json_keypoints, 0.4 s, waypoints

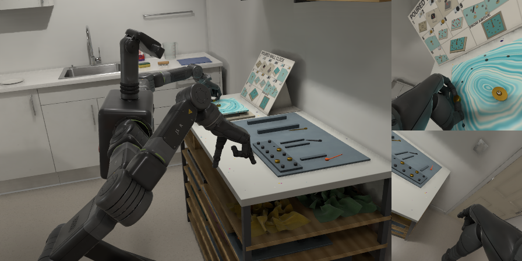R 339 -337 186, 0 0 -100, 100 0 0, 65, tips 15 -9 124, 15 99 126, 7 44 74, -10 40 66, -21 39 60. L 414 747 37, 1 0 -100, -86 -51 0, 6, tips 17 -32 106, 18 -61 108, 6 -45 63, -10 -43 56, -22 -42 51. Base. Camera 181 -1267 645, 6 93 -36, 99 -9 -7
{"right": {"points": [339.1, -337.6, 306.4, 296.4, -337.0, 186.5, 381.3, -337.0, 186.3], "thumb": [15.4, -8.8, 124.1], "index": [15.0, 98.5, 125.9], "middle": [6.5, 43.6, 74.4], "ring": [-9.6, 40.3, 65.7], "little": [-21.4, 39.3, 59.6]}, "left": {"points": [412.9, 747.3, 157.0, 402.5, 740.6, 37.0, 424.7, 753.9, 37.1], "thumb": [17.3, -31.8, 106.5], "index": [18.4, -60.6, 107.9], "middle": [6.0, -44.6, 63.3], "ring": [-10.0, -43.3, 55.6], "little": [-21.9, -42.0, 51.0]}, "base": [0.0, 0.0, 0.000]}

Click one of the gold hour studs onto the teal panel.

{"right": {"points": [338.9, -337.8, 306.4, 296.4, -337.3, 186.5, 381.0, -337.2, 186.3], "thumb": [15.3, -8.9, 124.3], "index": [14.9, 102.5, 125.0], "middle": [6.6, 43.7, 73.7], "ring": [-9.7, 40.3, 65.1], "little": [-21.2, 39.4, 59.6]}, "left": {"points": [413.4, 747.7, 153.5, 405.5, 742.4, 33.5, 422.6, 752.6, 33.6], "thumb": [17.8, -38.2, 103.6], "index": [20.0, -51.6, 102.9], "middle": [6.0, -44.7, 63.2], "ring": [-10.1, -43.6, 55.4], "little": [-21.1, -41.1, 50.9]}, "base": [0.0, -0.1, 0.000]}
